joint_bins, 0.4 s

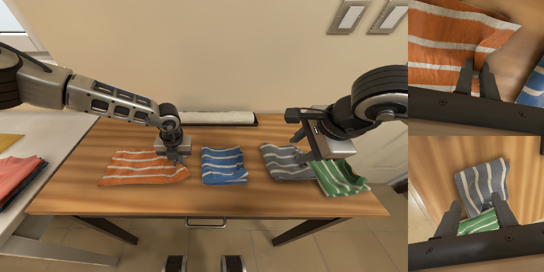R joints 108 72 -106 136 -101 80 -25, 365 -256 955, 29 -1 -96, 96 0 29, 49. L joints 100 23 -126 100 -85 57 72, 420 95 814, 0 -1 -100, 0 -100 1, 12. Torso joints 385. Base. Head 0 46. Camera 120 0 1260, 70 0 -72, 0 -100 0

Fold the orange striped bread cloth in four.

128 128 128 129 128 128 128 113 132 132 129 132 129 129 128 15 128 128 128 128 128 128
